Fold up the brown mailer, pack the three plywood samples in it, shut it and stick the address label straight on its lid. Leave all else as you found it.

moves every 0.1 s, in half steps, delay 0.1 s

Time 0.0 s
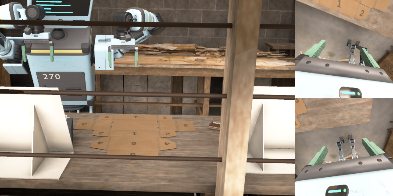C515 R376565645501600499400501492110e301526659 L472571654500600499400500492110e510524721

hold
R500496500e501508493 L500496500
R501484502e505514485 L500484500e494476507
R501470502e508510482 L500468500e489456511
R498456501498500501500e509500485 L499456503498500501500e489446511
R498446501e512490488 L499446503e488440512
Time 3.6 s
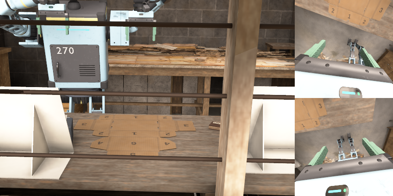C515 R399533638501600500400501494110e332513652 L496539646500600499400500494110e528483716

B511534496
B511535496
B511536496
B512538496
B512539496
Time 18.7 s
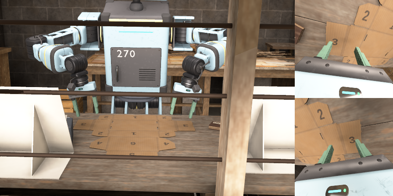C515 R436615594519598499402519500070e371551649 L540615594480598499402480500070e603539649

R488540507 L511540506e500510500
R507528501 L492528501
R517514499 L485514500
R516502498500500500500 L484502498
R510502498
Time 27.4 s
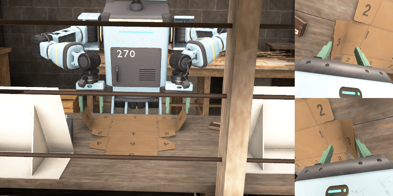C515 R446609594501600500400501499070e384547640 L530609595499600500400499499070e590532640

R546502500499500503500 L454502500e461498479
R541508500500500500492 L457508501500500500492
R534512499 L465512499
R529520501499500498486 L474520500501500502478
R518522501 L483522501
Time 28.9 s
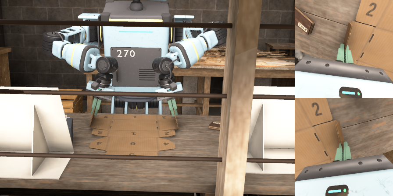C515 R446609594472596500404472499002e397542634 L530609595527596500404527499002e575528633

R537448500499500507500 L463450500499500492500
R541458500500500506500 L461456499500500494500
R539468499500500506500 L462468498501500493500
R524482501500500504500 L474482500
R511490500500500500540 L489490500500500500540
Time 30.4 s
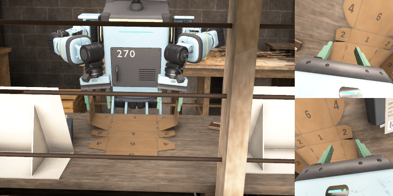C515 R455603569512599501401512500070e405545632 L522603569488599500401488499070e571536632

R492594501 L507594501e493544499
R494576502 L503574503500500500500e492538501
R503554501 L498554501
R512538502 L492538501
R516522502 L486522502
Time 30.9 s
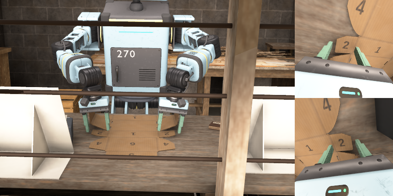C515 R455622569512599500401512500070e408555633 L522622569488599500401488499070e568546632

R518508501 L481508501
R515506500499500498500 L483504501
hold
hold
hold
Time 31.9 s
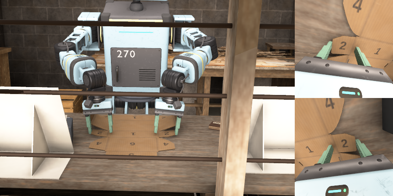C515 R456621568509600500400509500071e410554632 L519621569491600500400491498071e565545631

R525468503500498504500 L477470501500502496500
R531468502 L470470502500502496500
R537470500500500500500 L464470502
R542474502 L458474502
R544478501501498491500 L457478501499500509500
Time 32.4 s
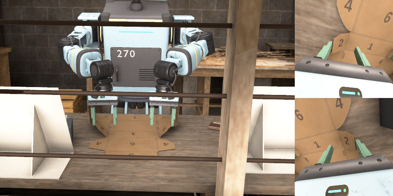C515 R463612569504600500400504499070e416549631 L513613569495600500400495499070e560541630

R541478500500500480500 L460476497500500520500e500492500
R541480500501500471500 L458478498499500529500e514498503
R537490500501500465500 L463488500499500533500e524512505
R533502501500500463486 L468502502500500537486e531526507
R526512500500500463500 L476512499500500537500
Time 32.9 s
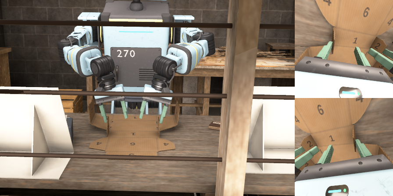C515 R473608569530595500405530499063e412551632 L503609569470595499405470499064e564542631

R516528502501500465471 L483528501501500534470
R513534499500500474500 L487532499501500528500
R511538500501500482483 L488538498499498518483
R512534502500500496500 L489534500500500504500
R509524501500500504500 L492524501500500496500
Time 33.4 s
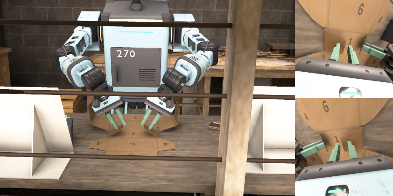C515 R477617569549587500413549499025e411560634 L499617569451587500413451499025e567553633

R504514500 L496512502
R500502500501500502515 L498502501499500498515
R502482499500500504500 L498484501501500497500
R502460499500500506500 L497460499500500496500
R506424504499500509500 L494424502501500491500
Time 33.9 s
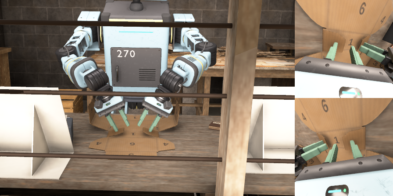C515 R478614569545589501411545499040e412558633 L498614569454589499411454499040e566551632

R504404516499500513530 L495404515501500487530e510428494
R493432546500500515500 L505432548500500485500
R482476577500500515500 L516478580500500485500
R476498594502500514500 L522498595502500484500
R474494608501500517500 L524494609501500482500e559460521
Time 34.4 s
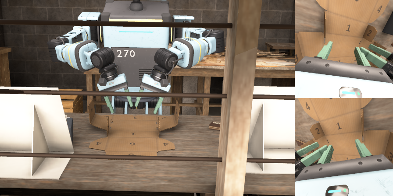C515 R476600584533595500405533499070e399550634 L500600584467594499406467499070e577537634

R468498622500500520500 L528498625500502480500e555456523
R455508627500500520500e435486525 L541508630500502480500e554468525
R440524622501500519500e434492530 L556524624502500480500e553482528
R425544596502500516500 L572544596502500484500e554500532
R418566564503500512500 L579564565502500488500e557518533
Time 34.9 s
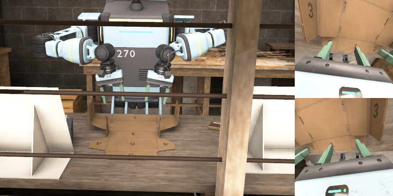C515 R461605616515599499401515499070e381548642 L514605616484599499401484499070e592530641

R439572536 L561572537e538530523
R470570517502498504500 L530568516
R493556503 L506556504
R506544500 L494544500501500497500
R515524500 L485522500
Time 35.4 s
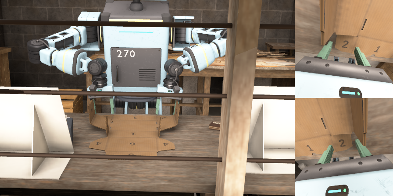C515 R454622620512599500401512499070e376555647 L521622621487599500401487499070e596538643

R518508501 L480506500
R513502501 L485502500
hold
R507500501
hold
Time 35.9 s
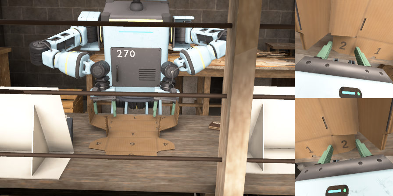C515 R455623621511599500401511499071e378556646 L519623621489599500401489498071e593538642

hold
R509500501 L492500501
R511500500 L489500500
R511490500499500498500 L487490501
R513478499500500500500 L487478501500502500500
R519466499501500502500 L482468499499502498500
R524462501499500503500 L478462498498500496500e480474489
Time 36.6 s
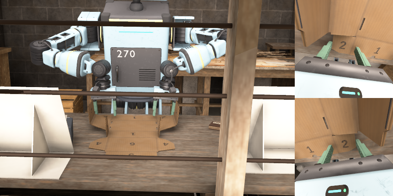C515 R456620620508600500400508500071e380553644 L519620621492600500400492499071e592536641

R529464501501498502500 L471464499499500498500e475474487
R533468501500498500500 L467468499500502500500
R537476500500500496500 L463476500
R543480499501500491500 L459482500499500509500
R546488500500500480500 L454486498500500522500
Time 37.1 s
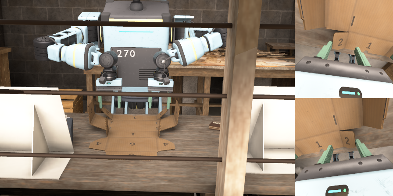C515 R462610621504600500400504500071e386549639 L513610621496600499400496499071e585530637

R548494500500500468500 L452494498500500532500
R546506500501498461500 L454506500501500539500
R539518501502498458485 L461518499502502542486
R529538501504500457500 L471536499501502543500
R518552501503500460476 L482554499500500541469e544558527
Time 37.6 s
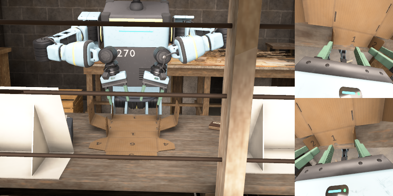C515 R473606621532595500405532499053e381555643 L502606621469595499405469500056e592536641

R510560498500500470500 L491562499502498532500
R514532496497500477484 L486532497498498522484
R512528502499500492500 L490528502499500507500
R508526503499500503500 L492524501501500497500
R504516500500500504500 L496516500
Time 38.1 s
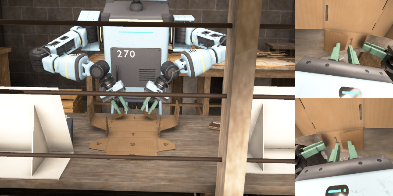C515 R476617621548588500412548499025e379564648 L498618621452588499412452499025e594546643

R502506499501500502515 L497504499499500498515
R502492499501500502500 L497484499499500498500
R500478500 L497460499500502496500
R503454501500500504500 L497430497501504491500
R507434497499500509540e513456475 L495408498499510487540e486436486
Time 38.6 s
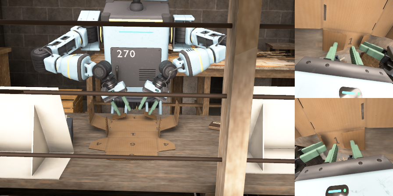C515 R477615621546589500411546499040e380561646 L498612621455589500411455500040e593541642

R509434481501500519540 L506432500492532486540
R510448461502500530540 L518474501488556486538
R512476434499500539531 L523498499488566486500
R510502416500500548500 L524500496487568484500
R510530420501500543500 L525502498485568485500e486486493
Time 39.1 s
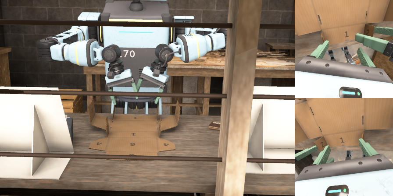C515 R479603610521598500402521499099e399548634 L501601621469595507415470542093e590533639

R512548434499500535510 L525502498486570486500e487484495
R510564457498500522500 L525500498488570486500e487486495
R512572476498500510500 L524500496486568486500e487486495
R508568488 L524502496486566486500
R505552491498500501500 L524500494486564486500
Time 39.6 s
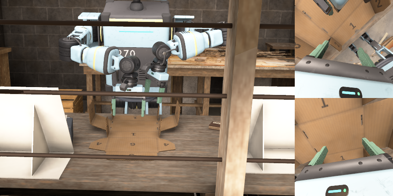C515 R483617596498600500400498499109e417552631 L508601620488599507457488589093e586529638

R503540497 L520498496488556488500
R502536499 L516500498492544490500
R500534500 L510500498495530493500
R498538501502500504500 L507502495496518495500
R498538501
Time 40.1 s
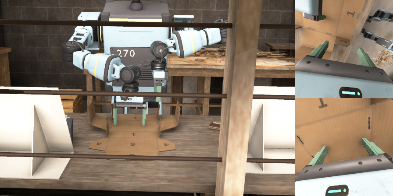C515 R483623595501600499400501499108e417555632 L512600619499600501497499600093e585528638

L504502494500502500500
L502502495
hold
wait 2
L501500493
L502500490
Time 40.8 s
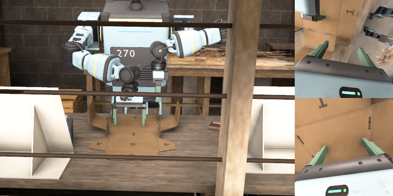C515 R483623595501600499400501499108e417555632 L513601619500600500499500600093e585528638

L502500490
hold
hold
L504516494
L504534494e497510497
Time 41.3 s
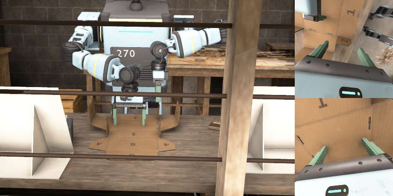C515 R483623595501600499400501499108e417555632 L513601619500600500499500600093e585529637

L504554494e494520496
L503564492e493530494
L503556492
L505538491
L504516483
